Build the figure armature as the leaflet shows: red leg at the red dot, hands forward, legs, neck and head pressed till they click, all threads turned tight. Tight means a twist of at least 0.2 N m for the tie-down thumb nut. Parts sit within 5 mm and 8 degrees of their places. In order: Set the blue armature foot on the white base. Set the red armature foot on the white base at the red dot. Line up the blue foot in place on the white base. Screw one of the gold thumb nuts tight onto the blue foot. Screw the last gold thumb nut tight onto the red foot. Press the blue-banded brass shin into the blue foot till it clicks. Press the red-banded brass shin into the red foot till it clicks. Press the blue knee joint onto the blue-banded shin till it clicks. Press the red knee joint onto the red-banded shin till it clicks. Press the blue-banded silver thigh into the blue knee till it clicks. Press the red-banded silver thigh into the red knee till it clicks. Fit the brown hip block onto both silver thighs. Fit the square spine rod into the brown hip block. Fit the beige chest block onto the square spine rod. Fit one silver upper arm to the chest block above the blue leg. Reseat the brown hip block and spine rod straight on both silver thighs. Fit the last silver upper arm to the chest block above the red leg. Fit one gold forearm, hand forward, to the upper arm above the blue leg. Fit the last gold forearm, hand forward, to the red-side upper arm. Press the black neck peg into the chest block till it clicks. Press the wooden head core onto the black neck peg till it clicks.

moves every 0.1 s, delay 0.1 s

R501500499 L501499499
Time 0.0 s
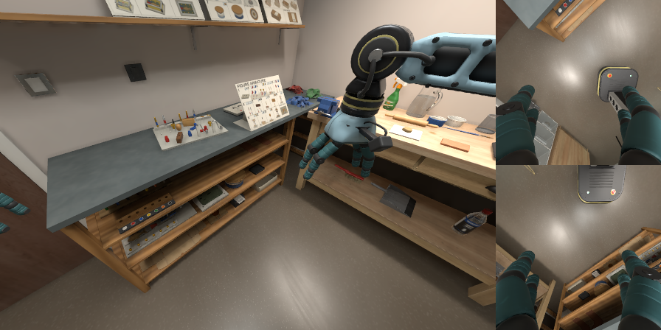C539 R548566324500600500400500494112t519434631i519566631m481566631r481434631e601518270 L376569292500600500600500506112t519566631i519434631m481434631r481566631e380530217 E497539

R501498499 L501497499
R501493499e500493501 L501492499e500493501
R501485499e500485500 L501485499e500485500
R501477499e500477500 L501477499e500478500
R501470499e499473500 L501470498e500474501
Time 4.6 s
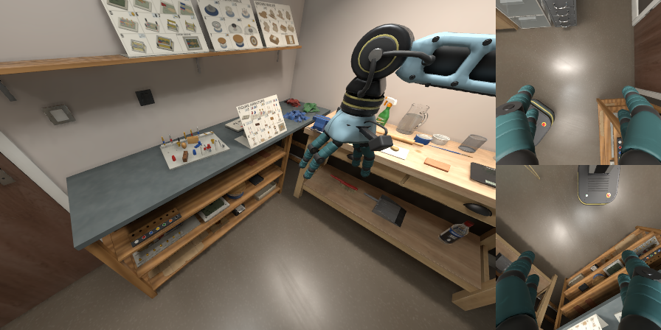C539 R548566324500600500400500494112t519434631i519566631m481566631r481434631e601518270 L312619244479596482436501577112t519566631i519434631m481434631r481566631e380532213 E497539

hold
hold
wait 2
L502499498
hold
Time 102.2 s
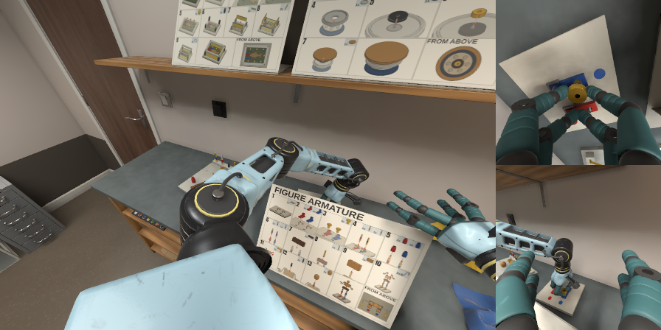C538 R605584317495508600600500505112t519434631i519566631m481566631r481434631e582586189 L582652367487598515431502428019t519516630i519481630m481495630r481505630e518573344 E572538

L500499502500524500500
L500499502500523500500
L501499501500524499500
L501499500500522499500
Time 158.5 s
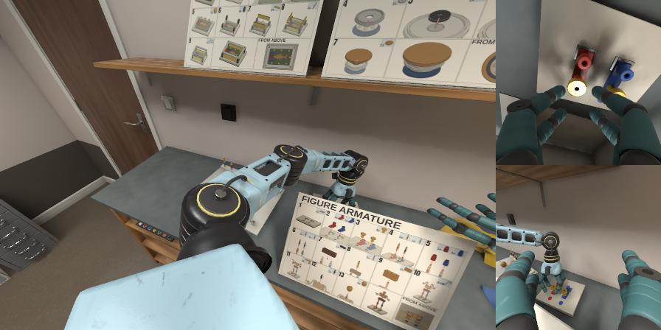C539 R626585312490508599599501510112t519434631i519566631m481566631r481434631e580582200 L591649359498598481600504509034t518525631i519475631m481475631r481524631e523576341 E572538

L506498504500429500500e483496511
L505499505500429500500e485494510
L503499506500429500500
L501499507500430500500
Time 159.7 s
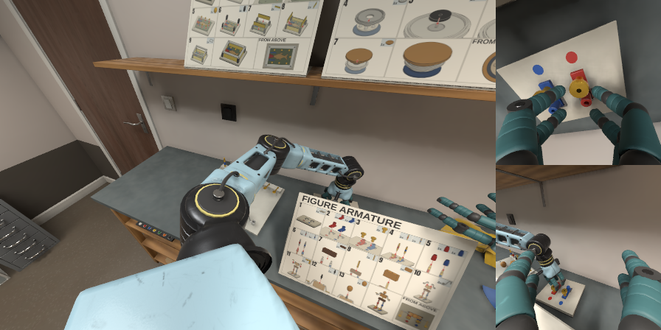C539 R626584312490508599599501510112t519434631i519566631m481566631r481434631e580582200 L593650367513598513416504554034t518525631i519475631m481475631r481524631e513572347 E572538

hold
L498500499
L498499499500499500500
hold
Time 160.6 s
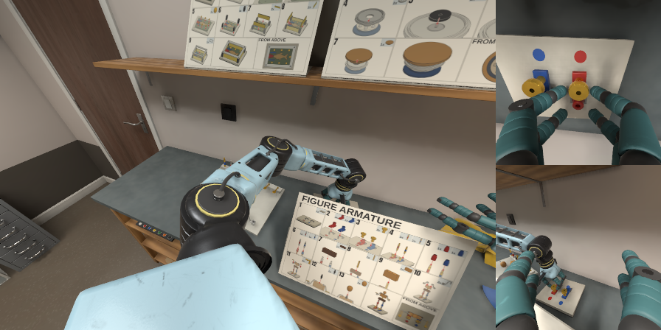C539 R626584312490508599599501510112t519434631i519566631m481566631r481434631e580582200 L591651368508598517404504526028t518522631i519478631m481478631r481521631e514573346 E572538

Lt501500500i500505500m500505500r500494500
Li500501500m500505500
L499499499500501500500i500499500m500505500r500494500
L499499499m500505500r500494500
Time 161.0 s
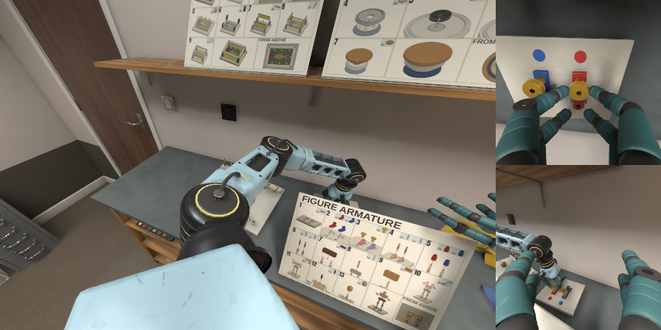C539 R626584312490508599599501510112t519434631i519566631m481566631r481434631e580582200 L592651368508598517404504527025t519521631i519481631m481483631r481515631e515573346 E572538

Lm500505500r500494500
Lm500505500r500494500
Lm500505500r500494500
L499499498500501500500m500505500
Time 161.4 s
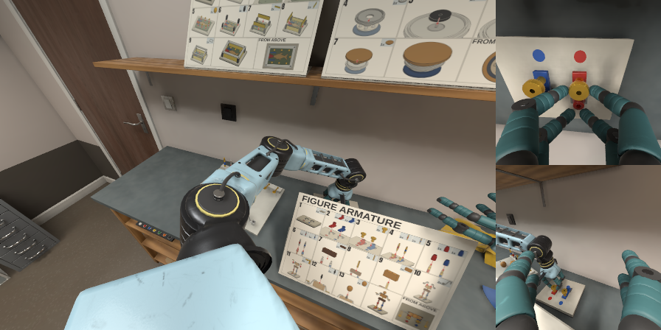C539 R626584312490508599599501510112t519434631i519566631m481566631r481434631e580582200 L592651368508598516404504528026t519522631i519479631m481489631r481509631e514573346 E572538

Lm500505500
Li500502499m500501499r500498499
Lt499490497i500515495m500513493r500485492
L500499499500502500500t499481492i500528487m500525484r500473482
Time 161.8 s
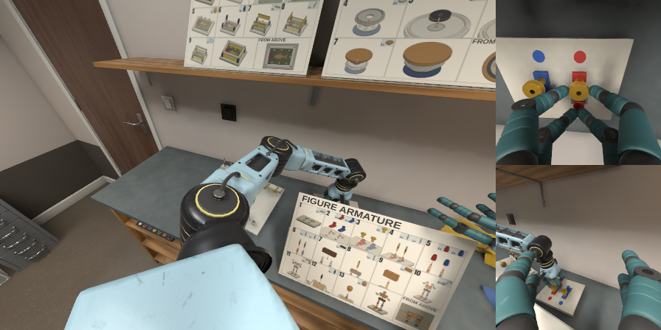C539 R626584312490508599599501510112t519434631i519566631m481566631r481434631e580582200 L592651368509598516404504529025t519521631i519480631m481492631r481506632e514573346 E572538

L501499498500512500500t500475489i500535481m500533477r500467475
L502498497500524499500t500477489m500532478
L504498495500542499500i500534481
L505498494500556499500t500478490e499499502
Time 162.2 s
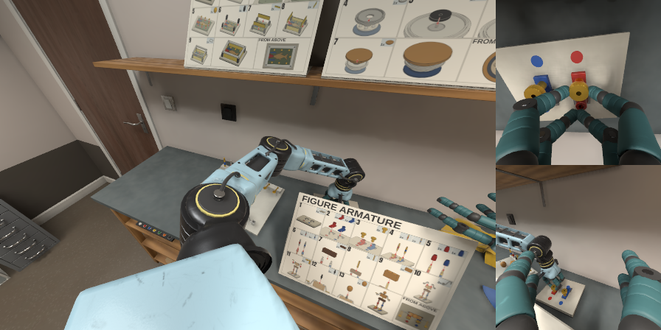C539 R626584312490508599599501510112t519434631i519566631m481566631r481434631e580582200 L592651367511598514411504545020t519518630i519482631m481494630r481503630e514573346 E572538

L506498492500566500500
L505498491500570500500
L503498490500571499500
L501498489500571499500
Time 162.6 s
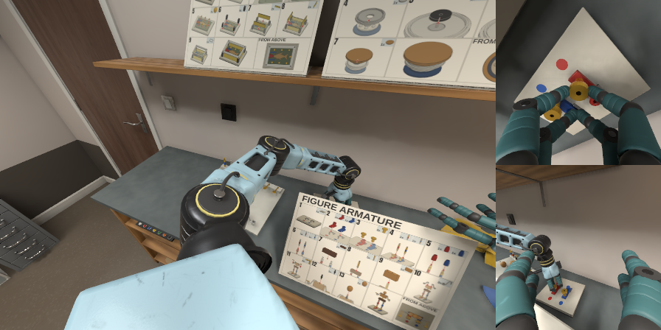C539 R626584312490508599599501510112t519434631i519566631m481566631r481434631e580582200 L594651365518598502467504594020t519518630i519482631m481494630r481503630e513573347 E572538

L499498489500571499500
L497498490500571499500
L496498490500571499500
L494498491500571500500
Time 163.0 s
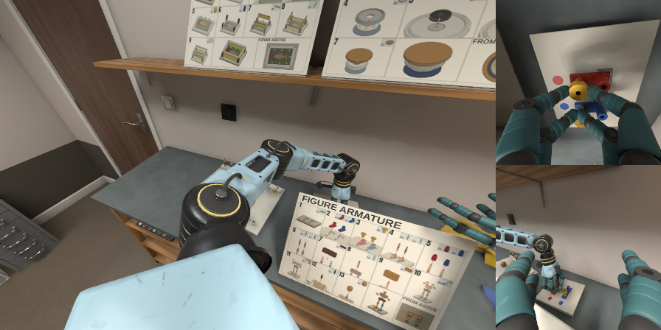C539 R626584312490508599599501510112t519434631i519566631m481566631r481434631e580582200 L594651361515598487548504588020t519518630i519482631m481494630r481503630e515575345 E572538

L493498493500571500500
L492498494500570500500
L492498496500563499500
L493498497500553499500
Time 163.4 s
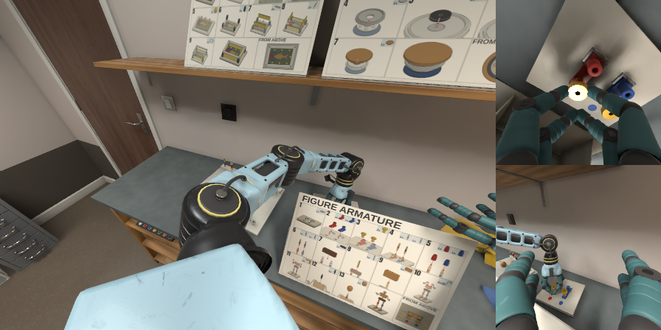C538 R626584312490508599599501510112t519434631i519566631m481566631r481434631e580582200 L592651359501598480597504524020t519517630i519481631m481494630r481503630e522577341 E572538

L495498498500534500500
L498498498501517500500
L499498498501506500500
Lt499480491i500535479
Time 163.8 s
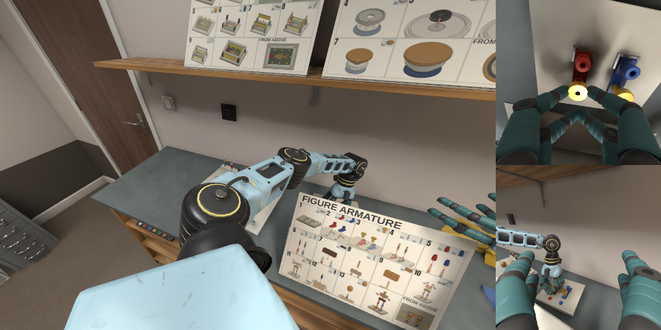C539 R626584312490508599599501510112t519434631i519566631m481566631r481434631e580582200 L590652359493598481599504486020t519517630i519481631m481494630r481503630e526577338 E572538

hold
hold
L499498498501508500500
L498498498501515500500
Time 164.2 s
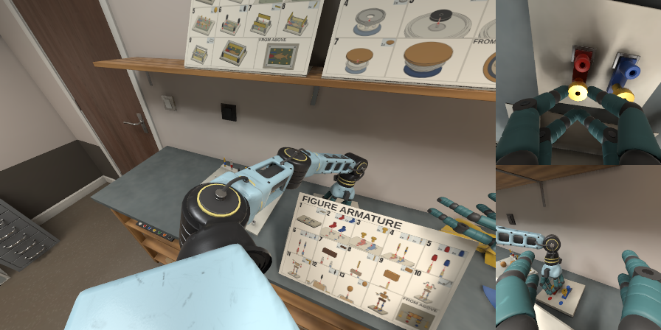C539 R626584312490508599599501510112t519434631i519566631m481566631r481434631e580582200 L590652359493598481599504484020t518517630i519481631m481494630r481503630e526577338 E572538

L497498499500521500500
L497498499500523499500
L497498499500524499500
L497498499501524499500
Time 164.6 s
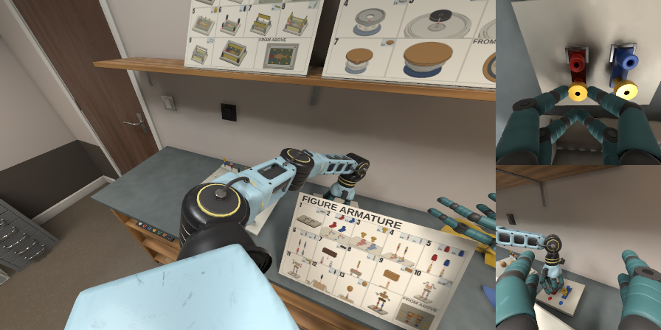C539 R626584312490508599599501510112t519434631i519566631m481566631r481434631e580582200 L589652359489598483592504462020t518517630i519481631m481494630r481503630e528577337 E572538

L497498499501524500500
L497498500501524500500t501481492i499536479
L497498500500524500500
L497498500500524499500
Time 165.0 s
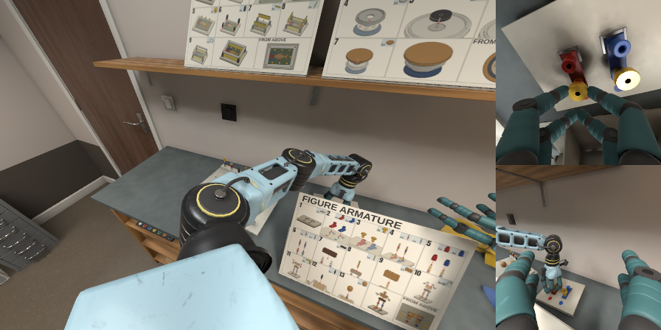C539 R626584312490508599599501510112t519434631i519566631m481566631r481434631e580582200 L588652360485598487578504438020t519517630i519481631m481494630r481503630e528577336 E572538

L497498500500524499500
L498498501501524499500
L498498501501524500500
L498498501501524500500
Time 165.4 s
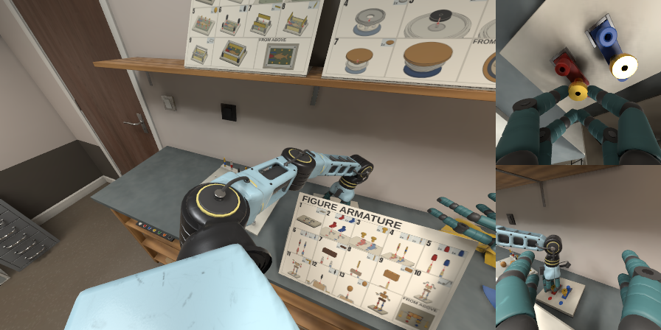C539 R626584312490508599599501510112t519434631i519566631m481566631r481434631e580582200 L587652361483598492558503418020t519517630i519482631m481494630r481503630e528576336 E572538

L498498501500524500500
L499498501500524499500
L499498501500524499500
L499498501500523499500
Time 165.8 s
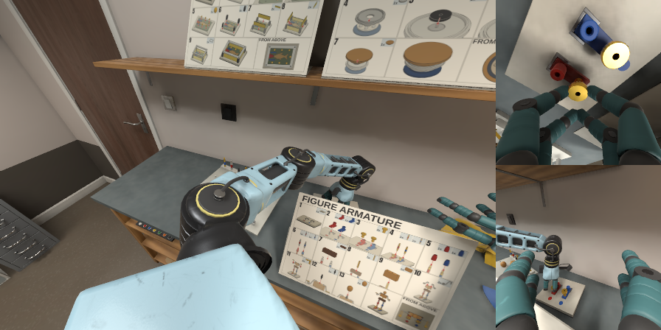C539 R626584312490508599599501510112t519434631i519566631m481566631r481434631e580582200 L586652362481598497533503406020t519517630i519482631m481494630r481503630e528576337 E572538

L499498501500523500500
L499498501501524500500
L499498501501524500500
L499498501501524500500
